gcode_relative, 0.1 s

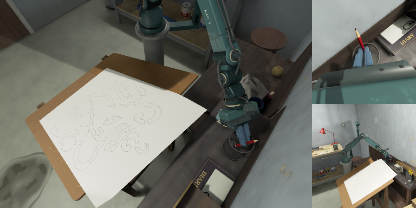R 638 259 911, 71 22 -67, 29 -96 0, 6. Camera 819 -18 1478, -53 0 -85, 8 100 -5

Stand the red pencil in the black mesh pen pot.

G91 G1 X0.0 Y0.0 Z0.0 A0.0 B0.0 C0.0 S5.3
